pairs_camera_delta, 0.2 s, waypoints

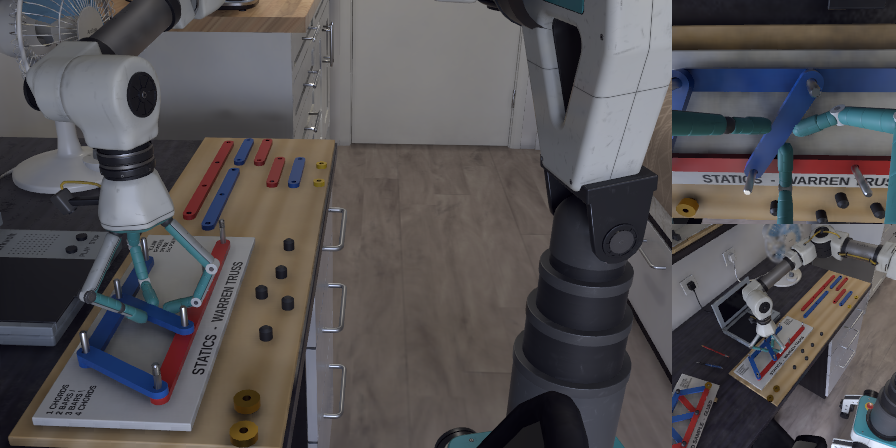R -215 127 878, 6 91 41, 55 -37 74, 21, tips 0 -20 167, 13 9 167, -13 9 166. Base. Camera 513, 0 -90 -44

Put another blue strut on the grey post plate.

position x=+0 y=+0 z=+0 grip=-15 thumb thumb_x=+0 thumb_y=+3 thumb_z=-1 index index_x=+0 index_y=-2 index_z=+0 middle middle_x=+0 middle_y=-2 middle_z=+0 | base forward=+0 left=+0 turn_left=+0.0
